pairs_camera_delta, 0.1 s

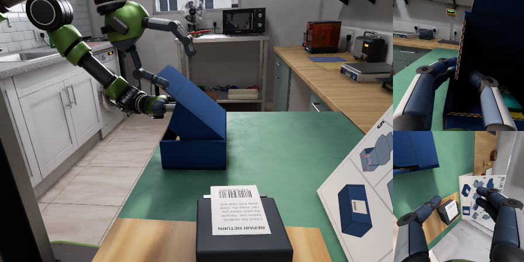R -41 -125 548, 77 61 17, 63 -69 -36, 65, tips 0 -42 145, 12 41 146, -12 40 146. L -4 -81 857, 99 -2 -10, -8 36 -93, 0, tips 0 5 144, 12 -9 146, -12 -10 146. Base. Camera 351, -5 -92 -38

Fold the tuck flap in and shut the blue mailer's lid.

R: position x=+1 y=-4 z=+9 rotation rx=+0.1 ry=-0.2 rz=+0.5 grip=+1 thumb thumb_x=+0 thumb_y=-1 thumb_z=+0 index index_x=+0 index_y=+0 index_z=+0 middle middle_x=+0 middle_y=+0 middle_z=+0 | L: position x=+0 y=+0 z=+1 rotation rx=+0.0 ry=-0.1 rz=+0.1 grip=+1 thumb thumb_x=+0 thumb_y=-22 thumb_z=-13 index index_x=+0 index_y=+20 index_z=-10 middle middle_x=+0 middle_y=+22 middle_z=-11 | base forward=+0 left=+0 turn_left=+0.0
